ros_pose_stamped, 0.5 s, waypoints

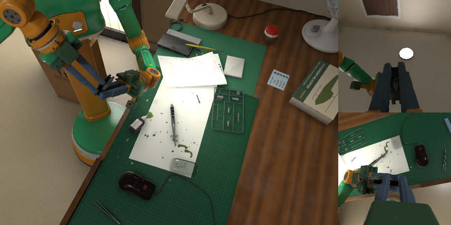R 431 25 355, 30 40 -87, 47 -85 -23, 16. L 426 28 311, 39 -75 54, 88 47 2, 12. Camera 875 7 898, -47 23 -85, 41 91 2
right_pose: {position: {x: 0.4305, y: 0.0246, z: 0.3552}, orientation: {x: -0.942, y: -0.214, z: -0.197, w: 0.167}}
right_gripper: {position: 0.0158}
left_pose: {position: {x: 0.4264, y: 0.0280, z: 0.3114}, orientation: {x: 0.256, y: 0.407, z: -0.446, w: 0.755}}
left_gripper: {position: 0.0118}

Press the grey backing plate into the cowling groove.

right_pose: {position: {x: 0.4305, y: 0.0251, z: 0.3531}, orientation: {x: -0.944, y: -0.210, z: -0.196, w: 0.166}}
left_pose: {position: {x: 0.4266, y: 0.0275, z: 0.3124}, orientation: {x: 0.256, y: 0.406, z: -0.446, w: 0.755}}
left_gripper: {position: 0.0092}
